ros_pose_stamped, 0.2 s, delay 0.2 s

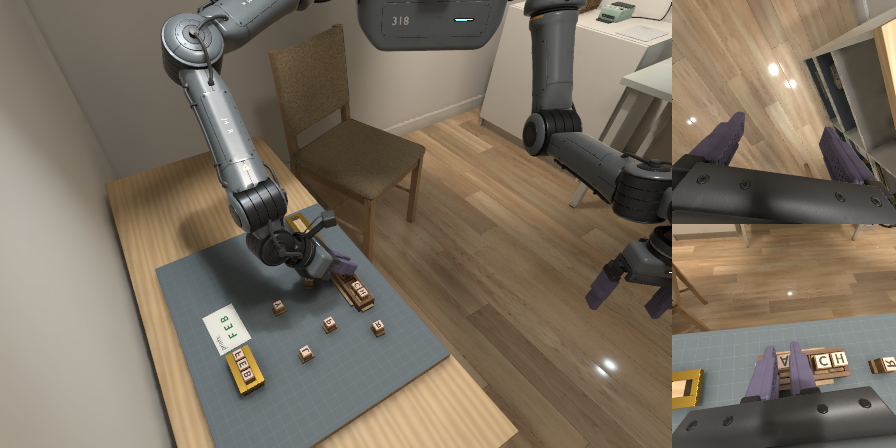R 443 -194 68, -30 67 -68, 84 52 14, 18. L 593 287 134, 8 -10 -99, -13 -99 9, 94. Base. Camera 972 -208 710, -71 -1 -70, 0 100 -2
right_pose: {position: {x: 0.4430, y: -0.1940, z: 0.0676}, orientation: {x: -0.423, y: -0.814, z: -0.248, w: 0.311}}
right_gripper: {position: 0.0178}
left_pose: {position: {x: 0.5931, y: 0.2874, z: 0.1338}, orientation: {x: 0.996, y: -0.064, z: 0.042, w: 0.047}}
left_gripper: {position: 0.0940}
base: {forward: 0.0000, left: 0.0000, turn_left: 0.000}

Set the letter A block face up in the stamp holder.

right_pose: {position: {x: 0.4467, y: -0.1950, z: 0.0601}, orientation: {x: -0.440, y: -0.778, z: -0.227, w: 0.387}}
right_gripper: {position: 0.0000}
left_pose: {position: {x: 0.5930, y: 0.2873, z: 0.1338}, orientation: {x: 0.996, y: -0.064, z: 0.042, w: 0.047}}
base: {forward: 0.0000, left: 0.0001, turn_left: 0.000}
